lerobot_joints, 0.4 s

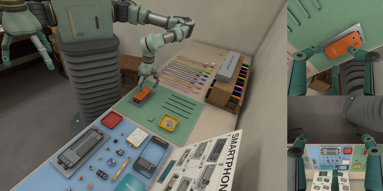R joints 106 49 -74 118 -120 140 110, 390 -229 314, 0 0 -100, 0 100 0, 142, tips 0 -82 147, 71 41 147, -71 41 147. L joints 82 51 -93 128 -132 104 -15, 386 217 69, 0 0 -100, 50 -87 0, 72, tips 0 44 147, 38 -22 146, -38 -22 147. Torso joints 346. Base. Camera 981 -130 584, -66 38 -65, 45 89 6
{"right_j1.pos": 106.4, "right_j2.pos": 48.5, "right_j3.pos": -73.9, "right_j4.pos": 117.7, "right_j5.pos": -120.5, "right_j6.pos": 140.4, "right_j7.pos": 110.5, "right_grip.pos": 100, "right_thumb_x.pos": 0.0, "right_thumb_y.pos": -81.8, "right_thumb_z.pos": 146.7, "right_index_x.pos": 70.7, "right_index_y.pos": 40.8, "right_index_z.pos": 146.7, "right_middle_x.pos": -70.7, "right_middle_y.pos": 40.8, "right_middle_z.pos": 146.7, "left_j1.pos": 82.0, "left_j2.pos": 51.0, "left_j3.pos": -92.6, "left_j4.pos": 127.8, "left_j5.pos": -132.3, "left_j6.pos": 103.9, "left_j7.pos": -15.4, "left_grip.pos": 50, "left_thumb_x.pos": 0.0, "left_thumb_y.pos": 44.1, "left_thumb_z.pos": 146.7, "left_index_x.pos": 38.2, "left_index_y.pos": -22.0, "left_index_z.pos": 146.5, "left_middle_x.pos": -37.7, "left_middle_y.pos": -21.7, "left_middle_z.pos": 146.7, "t1.pos": 346.1, "forward.pos": 0.0, "left.pos": 0.0, "turn_left.pos": 0.0}

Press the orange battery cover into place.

{"right_j1.pos": 106.3, "right_j2.pos": 48.5, "right_j3.pos": -73.9, "right_j4.pos": 117.7, "right_j5.pos": -120.5, "right_j6.pos": 140.4, "right_j7.pos": 110.5, "right_grip.pos": 100, "right_thumb_x.pos": 0.0, "right_thumb_y.pos": -81.8, "right_thumb_z.pos": 146.7, "right_index_x.pos": 70.7, "right_index_y.pos": 40.8, "right_index_z.pos": 146.8, "right_middle_x.pos": -70.7, "right_middle_y.pos": 40.8, "right_middle_z.pos": 146.8, "left_j1.pos": 87.5, "left_j2.pos": 49.9, "left_j3.pos": -89.1, "left_j4.pos": 134.1, "left_j5.pos": -127.7, "left_j6.pos": 109.9, "left_j7.pos": -11.4, "left_grip.pos": 73, "left_thumb_x.pos": 0.0, "left_thumb_y.pos": 59.9, "left_thumb_z.pos": 146.7, "left_index_x.pos": 51.8, "left_index_y.pos": -30.3, "left_index_z.pos": 146.5, "left_middle_x.pos": -52.4, "left_middle_y.pos": -30.1, "left_middle_z.pos": 146.8, "t1.pos": 346.2, "forward.pos": 0.1, "left.pos": -0.1, "turn_left.pos": 0.0}
